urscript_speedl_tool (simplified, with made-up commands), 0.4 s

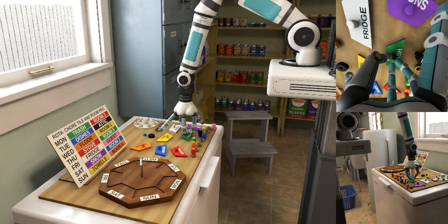R 75 530 1273, 0 100 0, 40 0 -92, 11, tips 0 -13 147, 111 -36 131, 8 11 147, -8 11 148, -111 -36 131. Base. Camera 568, 0 32 95, 100 1 0

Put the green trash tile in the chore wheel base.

speedl(in_tool([-0.001, 0.001, -0.014, 0.00, 0.00, 0.00]), a=5)
rq_move(255)
set_thumb([0.000, 0.019, -0.015])
set_index([-0.017, 0.006, 0.016])
set_middle([-0.009, -0.014, -0.013])
set_ring([0.010, -0.014, -0.015])
set_little([0.017, 0.006, 0.016])
set_base([0.000, 0.000, 0.000])
